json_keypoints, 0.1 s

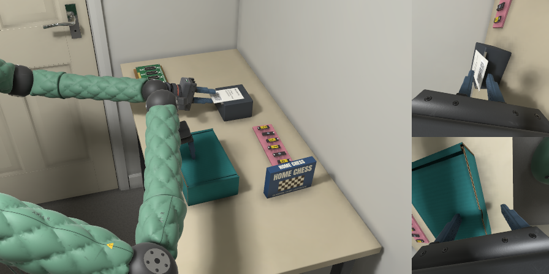R 739 -41 79, 16 -2 -99, -98 13 -16, 89. L 982 227 81, 95 -16 -26, -26 4 -97, 28. Base. Camera 400 -947 944, 34 70 -63, 90 -43 0
{"right": {"points": [720.3, -38.3, 197.6, 792.6, -47.8, 87.8, 685.5, -33.4, 70.5]}, "left": {"points": [867.6, 246.1, 112.4, 975.7, 228.0, 58.0, 988.1, 225.9, 104.8]}, "base": [0.0, 0.0, 0.000]}

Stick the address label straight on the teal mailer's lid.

{"right": {"points": [721.4, -38.6, 194.1, 791.9, -48.2, 83.1, 684.8, -33.8, 67.5]}, "left": {"points": [874.6, 245.1, 113.9, 982.8, 227.0, 59.5, 995.1, 224.9, 106.3]}}
